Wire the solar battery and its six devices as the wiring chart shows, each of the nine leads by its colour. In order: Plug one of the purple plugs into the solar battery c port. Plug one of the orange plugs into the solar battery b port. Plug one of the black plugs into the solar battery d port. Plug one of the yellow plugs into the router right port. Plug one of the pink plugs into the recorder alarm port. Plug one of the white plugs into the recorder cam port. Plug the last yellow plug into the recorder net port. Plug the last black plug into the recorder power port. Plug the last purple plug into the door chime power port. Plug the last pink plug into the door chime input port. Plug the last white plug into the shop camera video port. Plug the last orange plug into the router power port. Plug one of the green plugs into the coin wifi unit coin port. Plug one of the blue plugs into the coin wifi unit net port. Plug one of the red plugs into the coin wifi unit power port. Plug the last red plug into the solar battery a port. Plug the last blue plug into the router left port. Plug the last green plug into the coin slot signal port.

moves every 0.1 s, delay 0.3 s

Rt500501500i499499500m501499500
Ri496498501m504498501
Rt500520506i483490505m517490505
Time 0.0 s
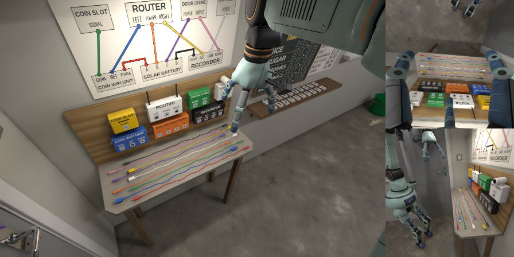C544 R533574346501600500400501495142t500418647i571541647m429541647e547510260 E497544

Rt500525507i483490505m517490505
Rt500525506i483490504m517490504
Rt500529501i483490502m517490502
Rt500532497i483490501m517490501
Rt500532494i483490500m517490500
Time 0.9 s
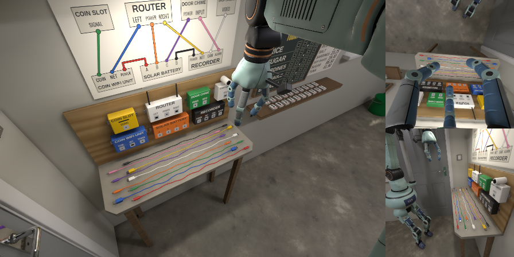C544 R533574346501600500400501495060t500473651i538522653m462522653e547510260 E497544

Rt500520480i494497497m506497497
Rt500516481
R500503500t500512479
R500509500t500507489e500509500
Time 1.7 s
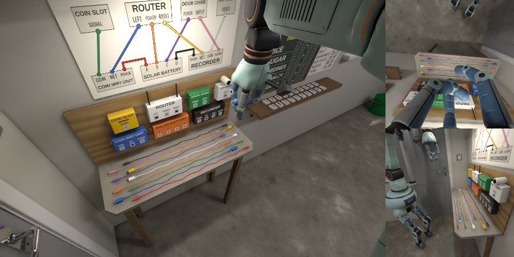C544 R533575345501600500400501495029t500527607i517510647m483510647e547510259 E497544

R500522502t500500496e500521500
R500519500e500520500
R500517499e500520499
R500518500e500520500
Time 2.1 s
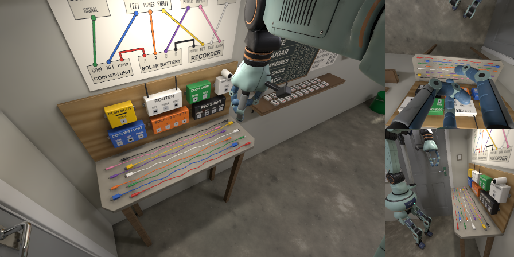C544 R533576345501600500400501495029t500527602i517510647m483510647e547511260 E497544

R500520501e500520500
R500520501t500500501e500519500
R500518500e500519500
R500512500t500501502e500518499
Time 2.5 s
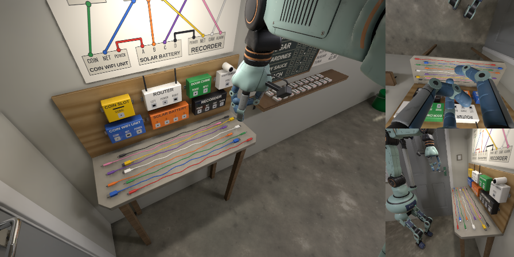C544 R533575344501600500400501495029t500527599i517510647m483510647e547511259 E497544

R500505500t500501502e500511499
hold
Rt500500501
R500502500500500500500
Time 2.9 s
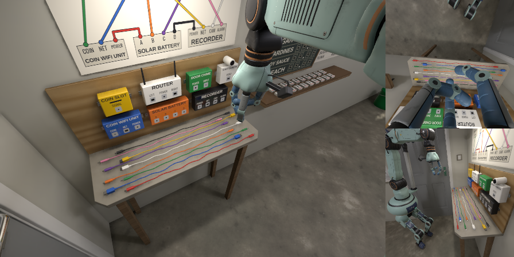C544 R533574343501600500400501495029t500528601i517510647m483510647e547511258 E497544

hold
B501500501
B506501508
B516503522
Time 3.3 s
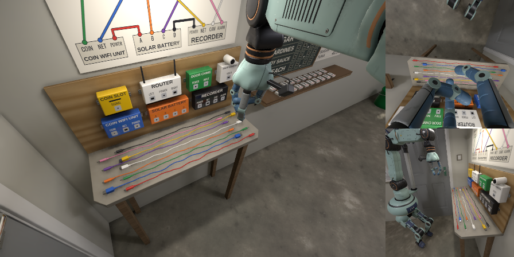C544 R533574343501600500400501495029t500528602i517510647m483510647e547511258 E497544

B528505539
B539507552
B545508561
B549509567
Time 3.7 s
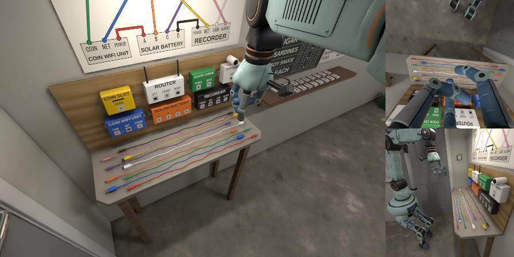C544 R533574344500600500400500495029t500528602i517510647m483510647e547511259 E497544

B551510570
B549510566
B544509561
B536507551
